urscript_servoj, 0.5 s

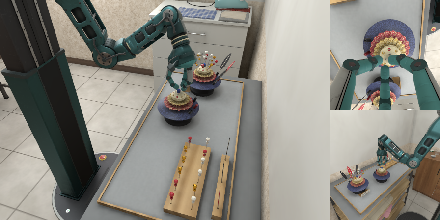R joints -18 14 112 -33 -100 -136, 463 64 177, 0 0 -100, -78 63 0, 12, tips 0 -14 152, 14 8 152, -12 7 152. Torso joints 792. Base. Camera 638 -674 675, -24 74 -63, 95 30 -1
servoj([-0.3190, 0.2387, 1.9568, -0.5820, -1.7416, -2.3795])
rq_move(234)
set_thumb([0.000, -0.014, 0.152])
set_index([0.014, 0.008, 0.152])
set_middle([-0.012, 0.007, 0.152])
set_torso([0.792])
set_base([0.000, 0.000, 0.0000])

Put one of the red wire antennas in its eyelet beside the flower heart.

servoj([-0.0214, 0.3534, 1.7774, -0.3846, -1.5681, -2.6527])
rq_move(217)
set_thumb([0.000, -0.020, 0.152])
set_index([0.017, 0.010, 0.152])
set_middle([-0.017, 0.009, 0.152])
